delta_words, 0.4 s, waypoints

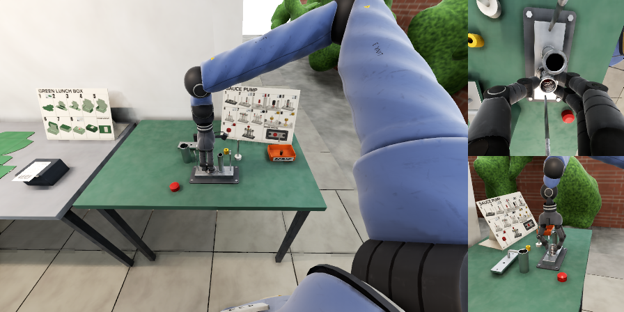R -111 534 542, 0 100 -4, -1 -4 -100, 24, tips 0 -23 176, 15 23 178, -15 23 178. Camera 609, 0 67 74, 100 0 0

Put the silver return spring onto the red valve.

R right 0 open 8t500495500i500505500m500505500
